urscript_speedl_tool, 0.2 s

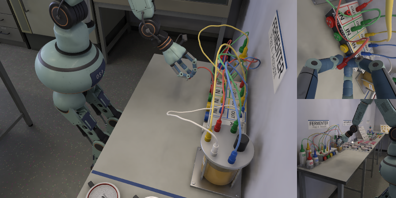R 168 592 769, 66 72 -20, 16 -40 -90, 6, tips 0 -16 146, 6 7 142, -5 7 143. Base. Camera 756, -1 69 72, 100 1 0

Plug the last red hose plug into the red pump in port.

speedl(in_tool([0.129, -0.020, 0.063, -0.05, 0.59, 0.37]), a=5)
rq_move(214)
set_thumb([0.000, 0.006, -0.005])
set_index([-0.005, 0.000, -0.005])
set_middle([0.005, -0.005, -0.010])
set_base([0.000, 0.000, 0.00])
